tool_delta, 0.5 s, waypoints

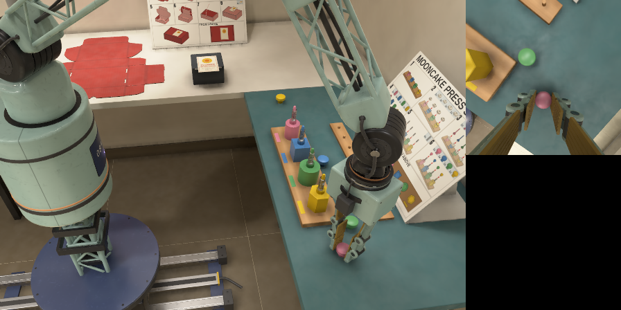R 263 794 551, 0 100 0, 61 0 -79, 32. Base. Camera 1627, 0 67 74, 100 0 0

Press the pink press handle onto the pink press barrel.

R500495477500500500491 B500500500
